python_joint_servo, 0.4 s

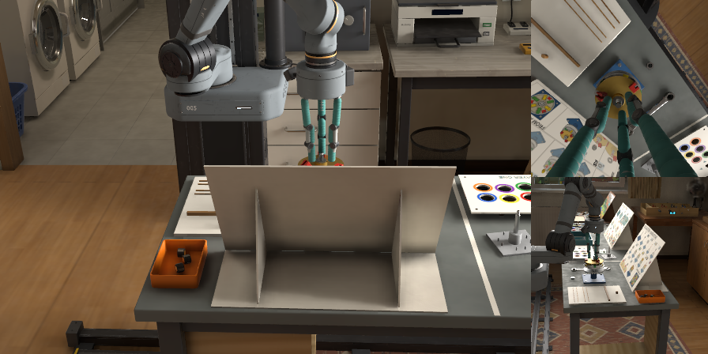R joints 4 -65 24 103 -17 62 -47, 391 302 938, 0 1 -100, -100 -1 0, 32. Torso joints 719. Base. Camera 1819 334 1593, -89 -10 -45, -9 100 -4
arm.servo_j([0.075, -1.137, 0.418, 1.794, -0.290, 1.080, -0.814])
arm.gripper.move(0.032)
torso.move(0.719)
base.move(0.000, 0.000, 0.000)

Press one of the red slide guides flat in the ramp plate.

arm.servo_j([0.090, -1.136, 0.412, 1.805, -0.287, 1.073, -0.827])
